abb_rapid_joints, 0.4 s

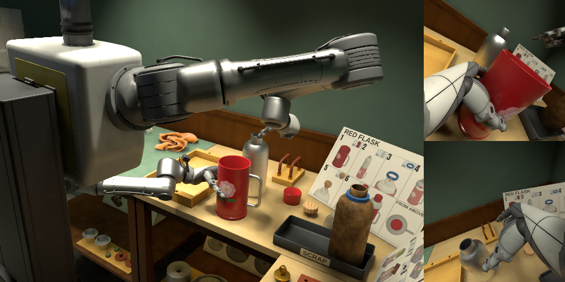R joints 88 63 -100 112 -155 42 -27, 680 -150 295, 34 64 -69, 88 -47 0, 73, tips 9 -10 133, 16 112 134, 7 47 80, -10 43 71. L joints 6 14 -47 94 -19 -16 111, 549 -73 101, 19 -92 -34, -98 -20 0, 104, tips 9 11 132, 25 -111 134, 7 -110 136, -11 -109 132. Torso joints 849. Base. Camera -387 -760 752, 71 59 -38, 65 -76 3
T_ROB_R: MoveAbsJ [88.4,63.4,-99.8,111.7,-155.4,42.2,-27.1], vmax, fine, tool0;
T_ROB_R: g_MoveTo 73.1;
T_ROB_R: Set_thumb [8.8,-9.7,132.7];
T_ROB_R: Set_index [16.2,111.9,134.3];
T_ROB_R: Set_middle [6.9,47.3,80.1];
T_ROB_R: Set_ring [-10.4,43.4,71.4];
T_ROB_L: MoveAbsJ [6.2,13.5,-47.2,94.0,-18.7,-16.5,111.2], vmax, fine, tool0;
T_ROB_L: g_MoveTo 103.7;
T_ROB_L: Set_thumb [8.7,10.8,132.1];
T_ROB_L: Set_index [25.2,-110.5,134.2];
T_ROB_L: Set_middle [7.0,-110.5,135.5];
T_ROB_L: Set_ring [-10.7,-109.4,131.8];
Set_torso [849.3];
Set_base [0.0,0.0,0.0];

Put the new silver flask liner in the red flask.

T_ROB_R: MoveAbsJ [88.3,58.1,-98.8,106.7,-154.8,38.5,-29.3], vmax, fine, tool0;
T_ROB_R: g_MoveTo 73.2;
T_ROB_R: Set_thumb [8.7,-9.4,132.6];
T_ROB_R: Set_index [16.3,111.5,134.5];
T_ROB_R: Set_middle [6.9,47.3,79.6];
T_ROB_R: Set_ring [-10.3,43.1,70.7];
T_ROB_L: MoveAbsJ [6.1,13.3,-47.0,93.9,-19.0,-16.3,111.0], vmax, fine, tool0;
T_ROB_L: g_MoveTo 90.5;
T_ROB_L: Set_thumb [6.7,-29.3,132.2];
T_ROB_L: Set_index [23.2,-72.1,137.0];
T_ROB_L: Set_middle [5.2,-90.7,135.1];
T_ROB_L: Set_ring [-10.0,-101.5,133.0];
